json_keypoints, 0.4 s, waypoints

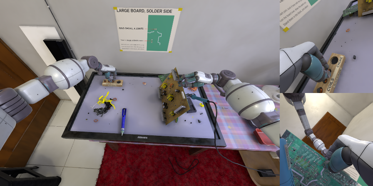R 697 -261 806, 8 80 -59, -6 60 80, 0, tips 21 51 152, 28 69 154, 6 69 153. L 900 231 652, -1 0 -100, -73 68 1, 0, tips 21 -44 154, 24 -73 155, 9 -56 79. Base. Head 0 52. Camera 231 0 1315, 62 0 -78, 0 -100 0
{"right": {"points": [687.9, -357.2, 876.6, 697.9, -266.9, 797.5, 696.7, -255.0, 813.5], "thumb": [20.8, 51.4, 152.4], "index": [28.0, 68.5, 153.5], "middle": [5.6, 69.5, 153.2]}, "left": {"points": [902.0, 230.8, 772.4, 893.0, 237.9, 652.6, 907.6, 224.3, 652.3], "thumb": [21.5, -43.8, 153.6], "index": [23.9, -72.6, 155.4], "middle": [8.8, -55.8, 79.3]}, "base": [0.0, 0.0, 0.000], "head": [-0.001, 0.902]}

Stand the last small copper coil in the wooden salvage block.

{"right": {"points": [687.4, -357.8, 877.3, 697.7, -266.9, 799.0, 696.4, -255.1, 815.0], "thumb": [23.7, 73.4, 143.5], "index": [29.1, 49.2, 144.6], "middle": [6.0, 58.5, 146.3]}, "left": {"points": [901.2, 231.0, 768.8, 892.2, 238.1, 648.9, 906.8, 224.4, 648.7], "thumb": [22.4, -51.4, 151.6], "index": [25.2, -63.9, 152.3], "middle": [8.8, -55.3, 79.6]}, "base": [0.0, -0.1, 0.000]}
